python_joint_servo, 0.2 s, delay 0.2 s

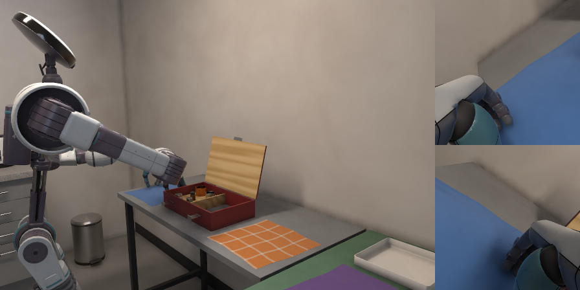R joints 69 -3 -91 79 24 -77 80, 618 320 864, 0 0 -100, 99 16 0, 38, tips 22 29 153, 30 87 155, 6 88 155. L joints 3 55 2 100 43 -57 19, 580 576 868, 0 1 -100, -99 -16 0, 38, tips 22 -29 153, 30 -87 155, 5 -87 154. Torso joints 561. Base. Camera -75 -1516 1493, 46 87 -18, 88 -47 -3
right.servo_j([1.208, -0.050, -1.584, 1.381, 0.427, -1.340, 1.392])
right.gripper.move(0.038)
right.move_thumb(0.022, 0.029, 0.153)
right.move_index(0.030, 0.087, 0.155)
right.move_middle(0.006, 0.088, 0.155)
left.servo_j([0.059, 0.952, 0.036, 1.746, 0.746, -0.996, 0.336])
left.gripper.move(0.038)
left.move_thumb(0.022, -0.029, 0.153)
left.move_index(0.030, -0.087, 0.155)
left.move_middle(0.005, -0.087, 0.154)
torso.move(0.561)
base.move(0.000, 0.000, 0.000)

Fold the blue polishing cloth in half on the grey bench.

right.servo_j([1.202, -0.051, -1.586, 1.374, 0.421, -1.334, 1.393])
right.gripper.move(0.037)
right.move_index(0.030, 0.086, 0.155)
right.move_middle(0.006, 0.088, 0.154)
left.servo_j([0.060, 0.946, 0.031, 1.738, 0.742, -0.988, 0.332])
left.gripper.move(0.039)
